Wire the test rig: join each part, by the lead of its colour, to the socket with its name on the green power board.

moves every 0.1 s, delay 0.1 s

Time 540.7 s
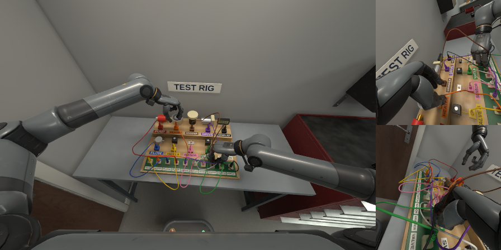C550 R531645317479598495414484548002t517536624i524557625m506553626r486543556e624571253 L482612356511598482415500448027t517475623i525431625m506432625r487460567e394566289 E500549

R499502494
R500504496
R500506498
R500506500
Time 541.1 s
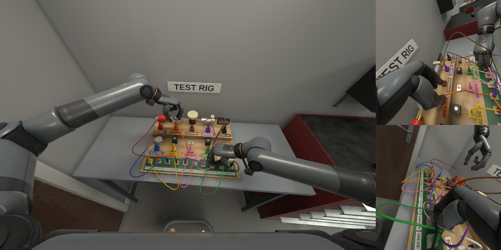C550 R531647315479598496414484548002t517536624i524557625m506553626r486543556e624571251 L482612356511598482415500448027t517475623i525431625m506432625r487460567e394566289 E500549

R500504500
Rt502519493i499489496m500489494
Rt502522492i499488495m500487493
Rt502524491i499486495m500486493
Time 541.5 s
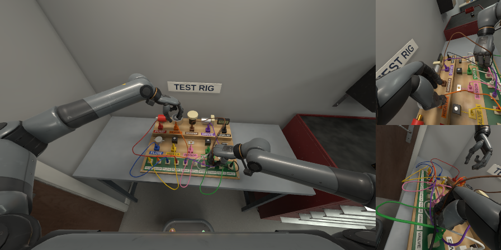C550 R531648315479598496414484548002t517536624i524557625m506553626r486543556e624572251 L482612356511598482415500448027t517475623i525431625m506432625r487460567e394566289 E500549

Rt502525490m500486492
R501502500
R501504500499500501500i499486494
R502505500499500502500
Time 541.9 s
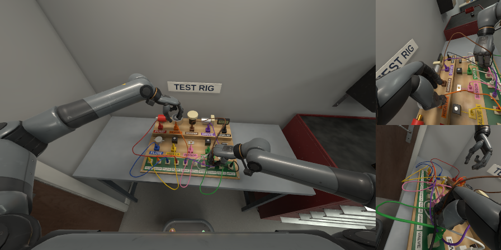C550 R531648316479598496414483548002t517537624i524557626m506553626r486543556e624572251 L482612356511598482415500448027t517475623i525431625m506432625r487460567e394566289 E500549

R503506499499500502500
R503508498
R502509498
R502509498
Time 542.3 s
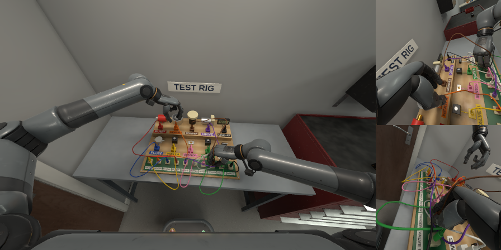C550 R531649316476597495415481549001t518537624i524557625m506552626r486543556e624571252 L482612356511598482415500448027t517475623i525431625m506432625r487460567e394566289 E500549

R502510498
R502510498
R502511498
R502512498
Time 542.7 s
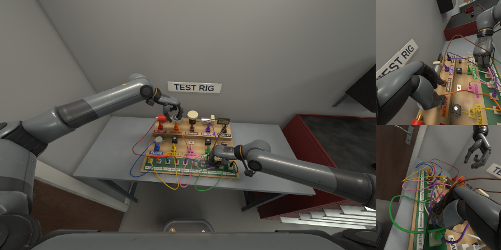C550 R531650316476597496415481548001t518538623i525558625m506552625r486543556e624572252 L482612356511598482415500448027t517475623i525431625m506432625r487460567e394566289 E500549

R502514498
R501514499
R500500502499500500500
R500500501
